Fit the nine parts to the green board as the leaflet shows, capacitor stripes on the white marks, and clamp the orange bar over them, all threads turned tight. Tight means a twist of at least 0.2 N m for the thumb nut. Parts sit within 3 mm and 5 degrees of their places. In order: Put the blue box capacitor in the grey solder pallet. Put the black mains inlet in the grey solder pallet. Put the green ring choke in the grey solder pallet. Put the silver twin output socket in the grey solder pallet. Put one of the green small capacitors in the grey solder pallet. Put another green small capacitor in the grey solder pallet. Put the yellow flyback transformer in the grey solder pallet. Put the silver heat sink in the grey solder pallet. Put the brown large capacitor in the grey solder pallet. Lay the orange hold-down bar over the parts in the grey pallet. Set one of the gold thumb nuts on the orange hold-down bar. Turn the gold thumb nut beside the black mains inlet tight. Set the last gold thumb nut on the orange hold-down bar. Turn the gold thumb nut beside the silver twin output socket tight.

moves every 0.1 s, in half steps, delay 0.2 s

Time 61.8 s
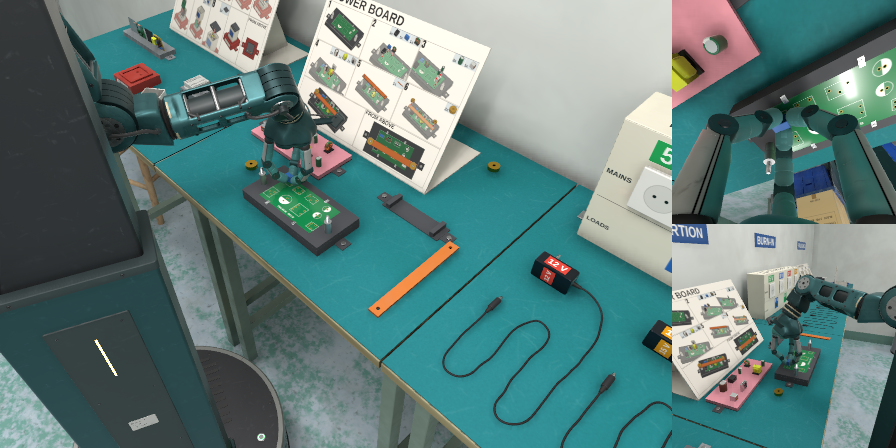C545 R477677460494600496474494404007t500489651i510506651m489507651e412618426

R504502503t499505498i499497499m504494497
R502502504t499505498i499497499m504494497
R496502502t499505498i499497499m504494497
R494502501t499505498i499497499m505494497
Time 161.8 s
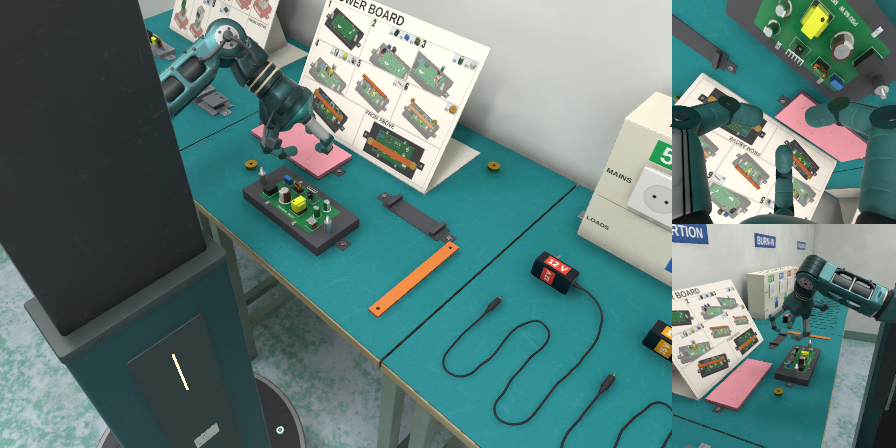C545 R491657453532593520426512566044t500469637i527515636m474515636e414619408

B436501480
B435501481
B437501482
B442501484
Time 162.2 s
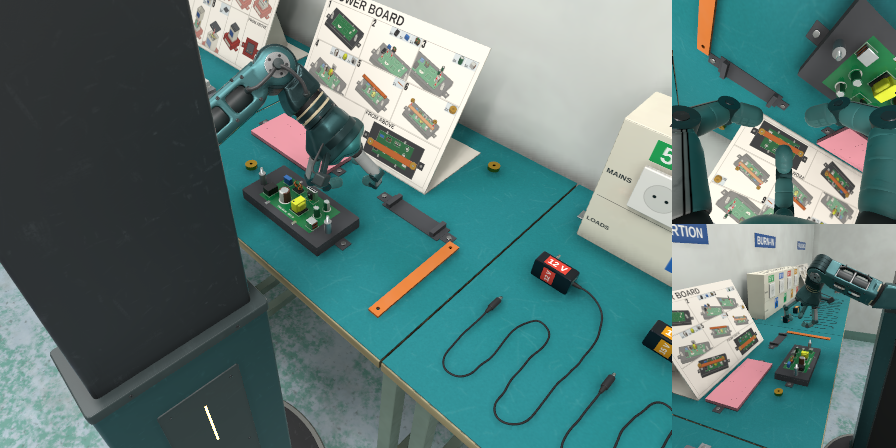C545 R513657428533593518430511570044t500469637i527515636m474515636e433619388

B450500486
B460500489
B472500491
B485500495
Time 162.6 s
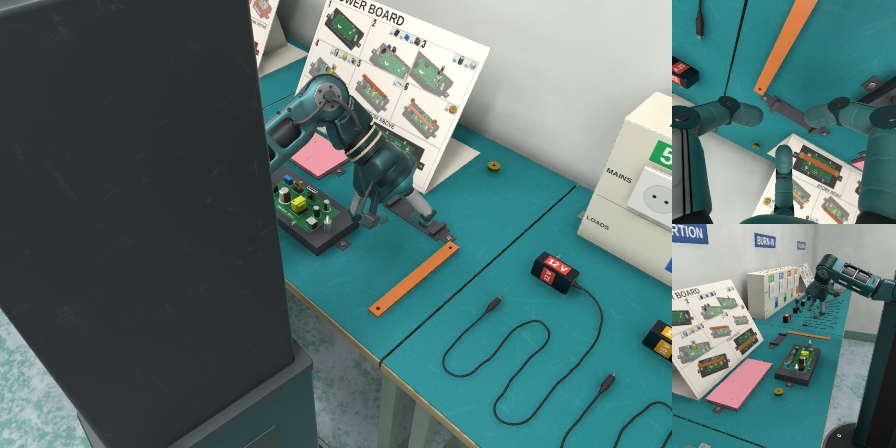C545 R530657407533593517432510573044t500469637i527515636m474515636e447619371

hold
hold
hold
hold
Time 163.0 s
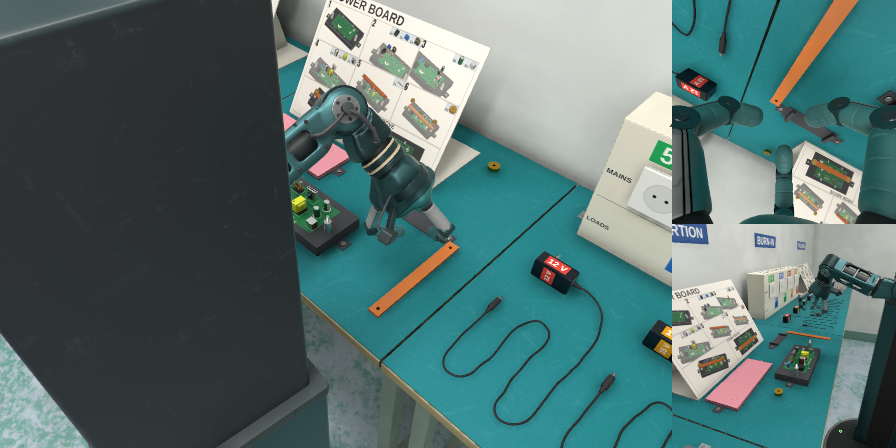C545 R532657404533593517433511574044t500469637i527515636m474515636e450619368

hold
hold
hold
hold
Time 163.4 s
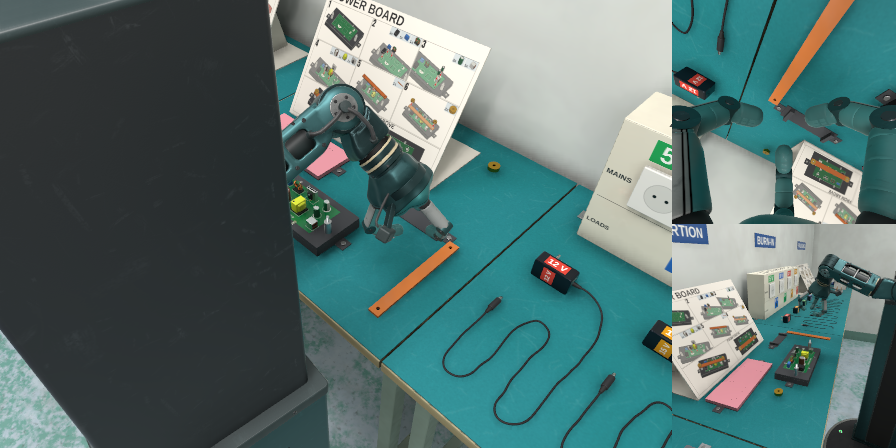C545 R532657404533593517433511574044t500469637i527515636m474515636e450619368

R497532504498500490500
R499562503495502485500
R498570501486502502500
R504556503475502527500
